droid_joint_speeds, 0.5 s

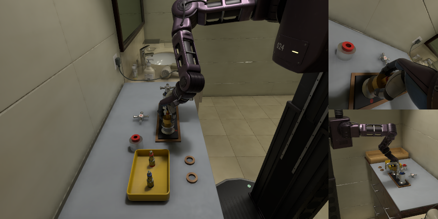R joints 89 16 -132 106 -127 81 -28, 458 -93 910, 0 1 -100, 69 -72 -1, 32, tips 12 17 104, 21 60 105, 6 62 105, -8 34 50, -18 33 45. Torso joints 776. Base. Camera 503 477 1321, -5 -84 -54, -100 8 -3

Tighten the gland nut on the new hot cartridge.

[0.06, -0.39, -0.21, -0.93, 1.60, -0.05, 0.84, 0.79, -0.001, 0.002, -0.002, 0.000, 0.000, 0.000, 0.000, 0.000, 0.000, 0.000, 0.002, -0.002, -0.001, 0.002, -0.002, 0.002, 0.000, 0.000, 0.000]
